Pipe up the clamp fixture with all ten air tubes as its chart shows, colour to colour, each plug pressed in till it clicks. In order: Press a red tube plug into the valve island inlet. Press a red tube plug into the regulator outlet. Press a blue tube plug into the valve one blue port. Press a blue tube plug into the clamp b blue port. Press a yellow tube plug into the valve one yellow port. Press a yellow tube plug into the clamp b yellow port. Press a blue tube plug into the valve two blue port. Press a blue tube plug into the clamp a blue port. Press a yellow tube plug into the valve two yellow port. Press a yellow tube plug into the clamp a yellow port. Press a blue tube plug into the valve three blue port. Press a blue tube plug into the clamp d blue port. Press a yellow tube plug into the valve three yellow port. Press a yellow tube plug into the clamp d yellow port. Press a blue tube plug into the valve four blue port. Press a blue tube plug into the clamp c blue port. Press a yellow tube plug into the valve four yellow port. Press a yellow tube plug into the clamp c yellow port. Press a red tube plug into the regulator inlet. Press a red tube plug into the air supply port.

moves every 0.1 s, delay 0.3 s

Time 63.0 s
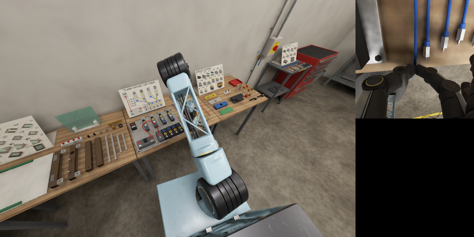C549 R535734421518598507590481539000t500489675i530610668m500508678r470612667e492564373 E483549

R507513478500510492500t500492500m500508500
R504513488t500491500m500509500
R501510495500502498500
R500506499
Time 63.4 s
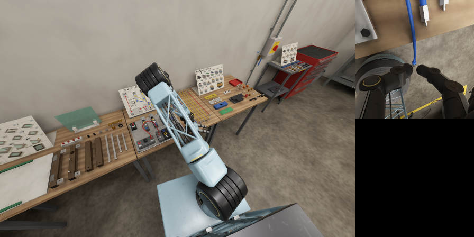C549 R539737407533594504593467519006t500484676i530625657m500514678r470624658e471572366 E483549

hold
hold
hold
hold
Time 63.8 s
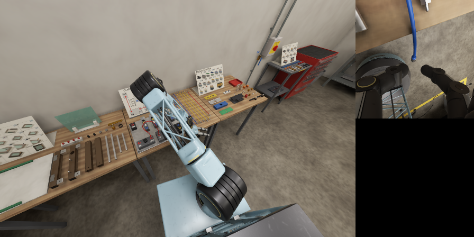C549 R540741403537593502592463514023t500476676i530625657m500522678r470625657e465579365 E483549

hold
hold
hold
hold
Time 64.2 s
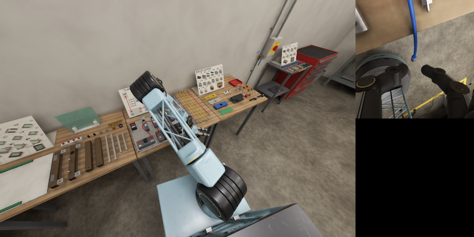C549 R540741403537593502592463514024t500475676i530625657m500523678r470625657e465579365 E483549

R503504499501499502500
R505508499503498504500
R507509499505498505500
R506508499505498504500
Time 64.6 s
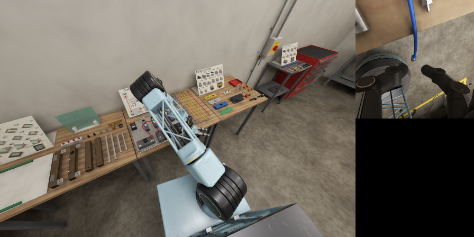C549 R540741403537593502592463514024t500475676i530625657m500523678r470625657e465579365 E483549

R505508499504498504500
R504508499504499504500
R505509500504499504500
R505512501503499504500
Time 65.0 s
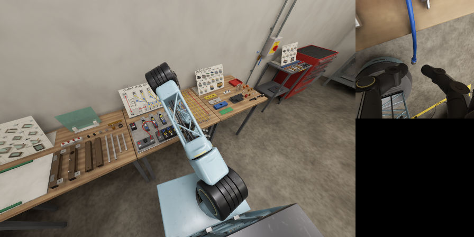C549 R541745403532595508593467515024t500475676i530625657m500523678r470625657e483572373 E483549

R504514502
R504514502
R503511501
R503507501
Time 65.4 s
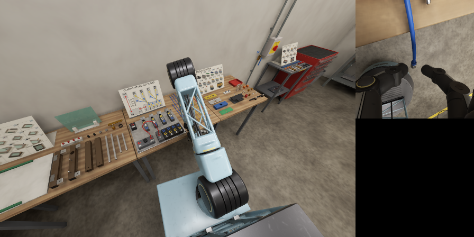C549 R543749403527595513594471515024t500475676i530625657m500523678r470625657e504570381 E483549

R502504501
hold
hold
hold
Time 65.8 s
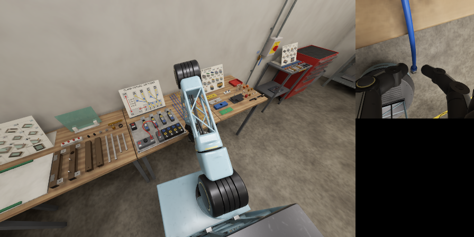C549 R545754404526596514595472515024t500475676i530625657m500523678r470625657e510574385 E483549

hold
Rt500503500m500496500
Rt500505500m500495500
Rm500495500
Rt500505500m500495500
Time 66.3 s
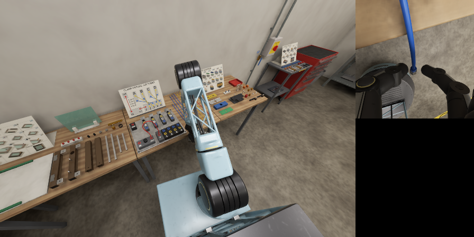C549 R545754404526596514595472515024t500475676i530625657m500523678r470625657e510574385 E483549

Rt500505500m500495500
Rm500495500
Rt500499500m500499499
Rt500508497i500498502m500486494r500497503
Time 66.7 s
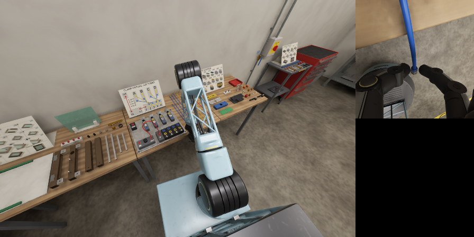C549 R545754404526596514595472515014t500480676i530625657m500517678r470625657e510574385 E483549

Rt500517492i500495505m500473486r500493506
Rt500524488i500492507m500465480r500493506
Ri500492507m500466481r500492506
Ri500492506m500466481r500492506
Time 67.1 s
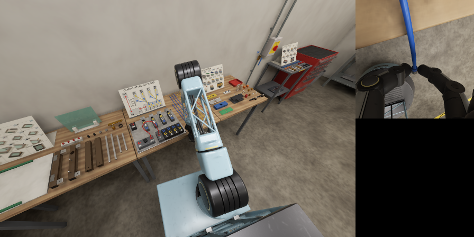C549 R545754404526596514595472515011t500481676i530625657m500515678r470625657e510574385 E483549

Rt500522490i500491506r500492506
Ri500493505r500492505
Ri500492505r500492505
R500496499500499501500i500492505r500492505
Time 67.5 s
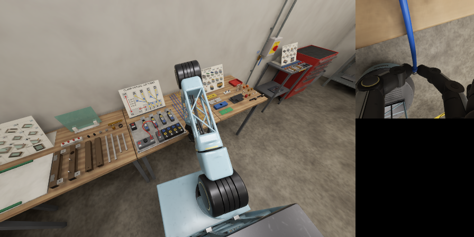C549 R545754404526596514595472515006t500484675i530615665m500513677r470615665e510574385 E483549

R500490499500498502500i500495503r500492505
R502478499499495503500i500495502r500492504
R503465499497493505500
R503453499495490507500i500496502
